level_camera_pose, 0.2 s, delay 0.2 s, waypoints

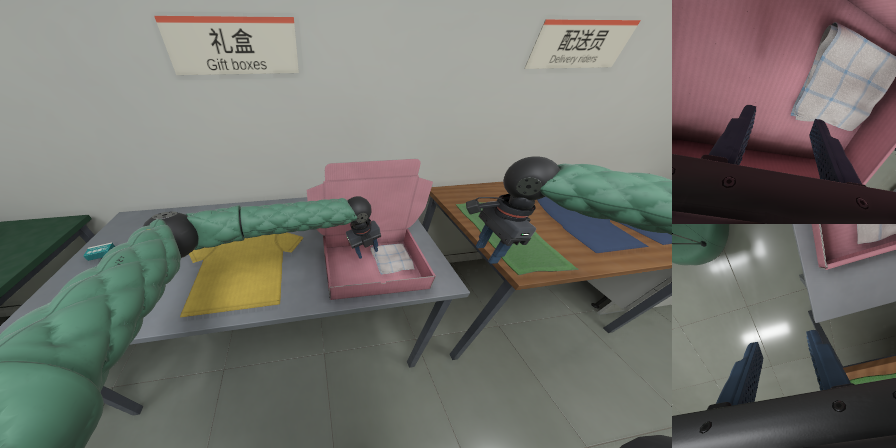R 396 423 413, 0 100 -1, -8 1 100, 45. L 117 608 593, 24 97 8, 93 -26 28, 55. Base. Camera 716, 0 62 78, 100 0 0
R599606353500600499492501600045 L529652398524597508593474528055 B500500500

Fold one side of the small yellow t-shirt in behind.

R599600353500600500491500600045 L529646398
